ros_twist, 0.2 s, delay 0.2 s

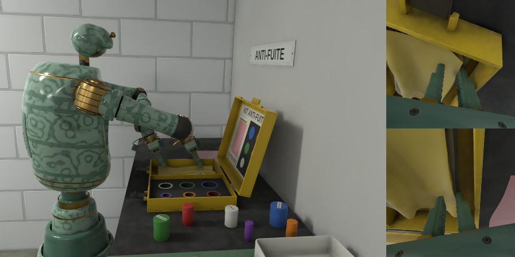R 548 -99 857, 36 -33 -88, 31 92 -22, 16. L 391 -42 857, 35 -32 -88, 32 93 -20, 19. Base. Camera -69 -1255 1328, 44 87 -22, 90 -44 2

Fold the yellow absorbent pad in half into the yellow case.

right_twist: {linear: {x: 0.007, y: 0.022, z: 0.025}, angular: {x: 0.19, y: -0.08, z: 0.00}}
right_gripper: {position: 0.024}
left_twist: {linear: {x: 0.005, y: 0.020, z: 0.028}, angular: {x: 0.19, y: -0.09, z: 0.00}}
left_gripper: {position: 0.024}
cmd_vel: {linear: {x: 0.000, y: 0.000}, angular: {z: 0.00}}
